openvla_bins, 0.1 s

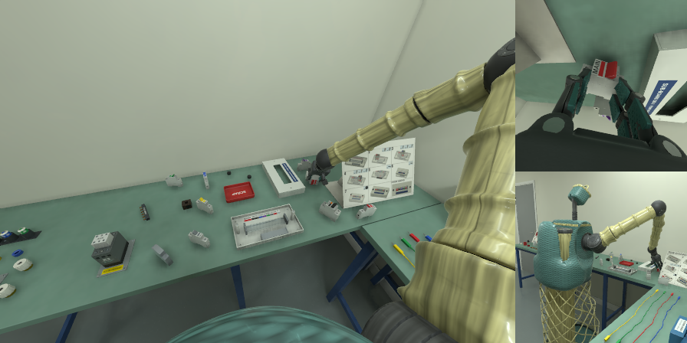R 313 21 932, 11 31 94, -98 -12 15, 43. Base. Camera 673, 0 -78 -62

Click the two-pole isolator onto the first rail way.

128 112 115 128 129 129 77 128 128 128
